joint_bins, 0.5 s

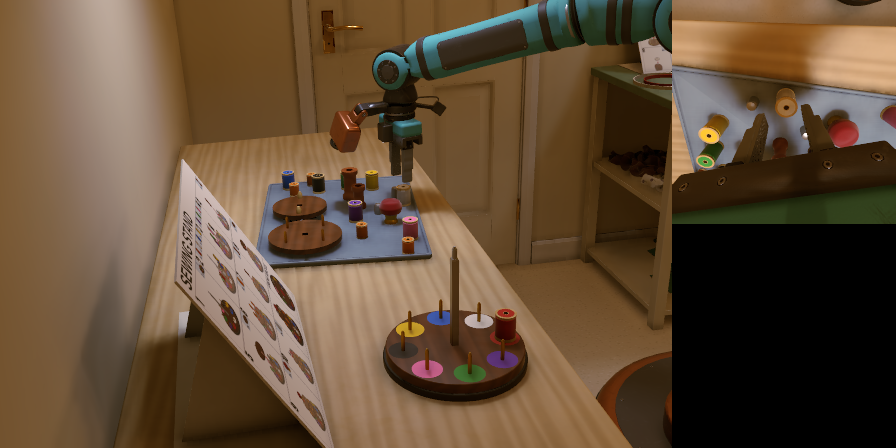R joints 62 11 96 0 74 -54, 394 -611 78, 0 1 -100, 14 99 1, 42. Camera 1229 634 601, -44 -81 -39, -87 50 -6

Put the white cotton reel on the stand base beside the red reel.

128 129 138 128 117 128 98
